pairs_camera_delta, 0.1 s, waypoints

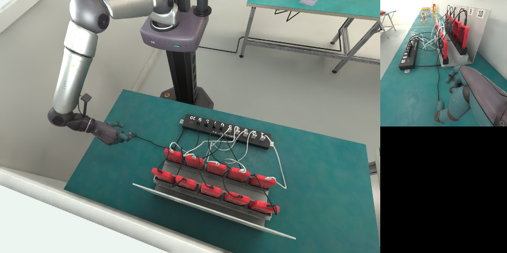R -268 18 748, 47 -1 88, 70 61 -37, 29, tips 16 17 107, 16 77 107, 6 44 74, -10 41 66, -21 39 59. Base. Camera 754, -6 -45 -89

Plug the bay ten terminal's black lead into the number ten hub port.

position x=-10 y=+4 z=+49 rotation rx=-2.3 ry=-7.5 rz=-10.1 grip=+1 thumb thumb_x=-1 thumb_y=+0 thumb_z=+0 index index_x=+0 index_y=+1 index_z=+0 middle middle_x=+0 middle_y=+0 middle_z=-1 ring ring_x=+0 ring_y=+0 ring_z=-1 little little_x=-1 little_y=+0 little_z=-2 | base forward=+0 left=+0 turn_left=+0.0
